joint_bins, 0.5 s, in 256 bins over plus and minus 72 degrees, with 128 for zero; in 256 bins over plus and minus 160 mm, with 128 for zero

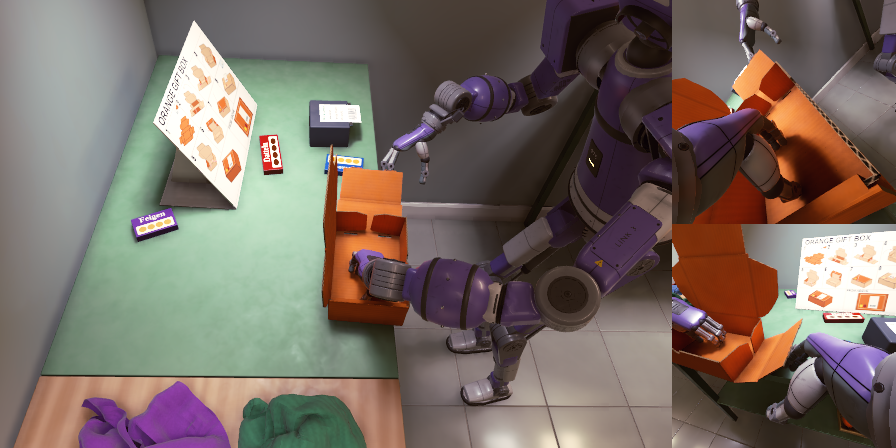R joints 5 29 -3 127 37 -62 41, 385 -149 878, 2 57 -82, 99 -14 -7, 63, tips 15 11 125, 21 87 126, 4 91 125, -13 95 121. L joints 73 34 -71 66 102 -55 -90, 536 118 818, 22 -5 -97, 16 99 -2, 60, tips 15 -9 124, 21 -84 125, 4 -85 125, -12 -85 122. Torso joints 479. Base. Camera 729 719 1773, -13 -63 -77, -99 12 6

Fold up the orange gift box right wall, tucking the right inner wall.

151 140 114 126 138 116 109 201 128 130 128 128 128 128 128 125 128 128 126 128 128 128 128 128 128 128 128 161 128 129 129 128 128 128 128 128 128 128 128 128 128 128 128 128
